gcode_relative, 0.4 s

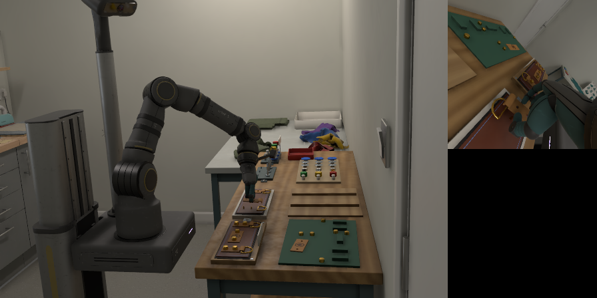R 363 169 45, 1 1 -100, 3 -100 -1, 12, tips 14 22 91, 15 56 92, 5 38 54. Base. Camera 585 -1309 546, -19 96 -22, 98 19 -6

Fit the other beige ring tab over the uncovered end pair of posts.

G91 G1 X-4.3 Y3.4 Z-10.3 A0.0 B0.0 C0.0 S0.0
